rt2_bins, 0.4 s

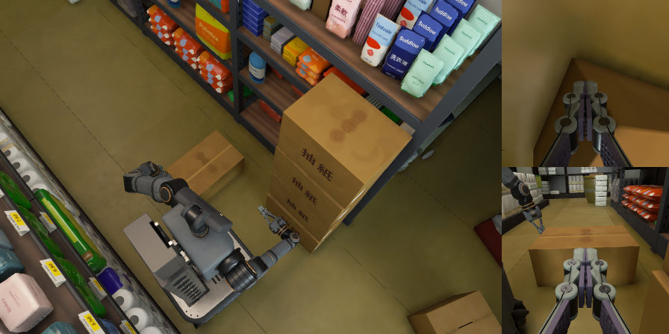R 410 40 317, -7 100 1, 100 7 -6, 0. L 138 617 141, 29 9 -95, 82 49 29, 0. Camera -51 -390 2277, 27 31 -91, 77 -63 1

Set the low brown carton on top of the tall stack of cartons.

0 128 128 128 128 128 128 255 152 150 128 146 130 120 254
